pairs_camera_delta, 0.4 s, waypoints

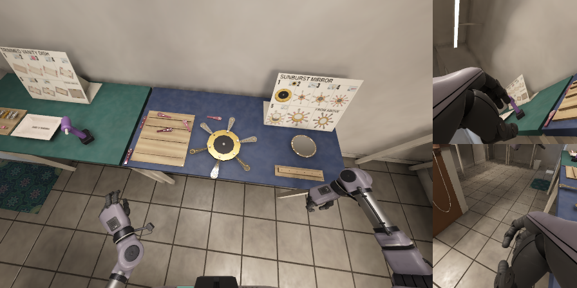R 463 306 672, 12 80 58, -99 7 11, 11, tips 15 28 108, 22 65 110, 5 43 74, -11 40 66, -27 38 59. L -400 224 604, -44 -31 84, 37 79 48, 34, tips 15 -22 125, 23 -72 125, 5 -72 125, -11 -40 66, -27 -38 59. Base. Head 0 66. Camera 786, 0 -41 -91

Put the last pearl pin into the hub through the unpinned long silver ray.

R: position x=+0 y=+0 z=+0 rotation rx=+0.1 ry=+0.0 rz=+0.1 grip=+1 thumb thumb_x=+0 thumb_y=+0 thumb_z=+0 index index_x=+0 index_y=+0 index_z=+0 middle middle_x=+0 middle_y=+0 middle_z=+0 ring ring_x=+0 ring_y=+0 ring_z=+0 little little_x=+0 little_y=+0 little_z=+0 | L: position x=+0 y=+0 z=+0 rotation rx=+0.0 ry=-0.1 rz=-0.1 grip=+1 thumb thumb_x=+0 thumb_y=+1 thumb_z=+0 index index_x=+0 index_y=+0 index_z=+0 ring ring_x=+0 ring_y=+0 ring_z=+0 little little_x=+0 little_y=+0 little_z=-1 | base forward=-21 left=-112 turn_left=+7.9
